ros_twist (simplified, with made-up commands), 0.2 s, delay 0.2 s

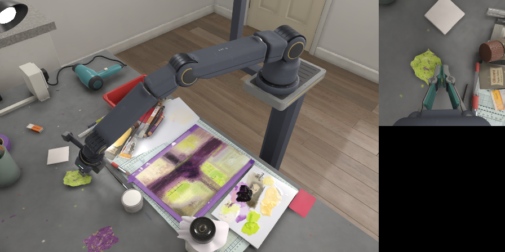R 696 -284 779, 15 -46 -88, -96 -29 -1, 2. Camera 853 375 1571, -49 -51 -71, -73 69 0

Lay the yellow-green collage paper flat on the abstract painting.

twist: {linear: {x: 0.001, y: 0.000, z: 0.017}, angular: {x: 0.00, y: 0.01, z: 0.02}}
gripper: {position: 0.004}
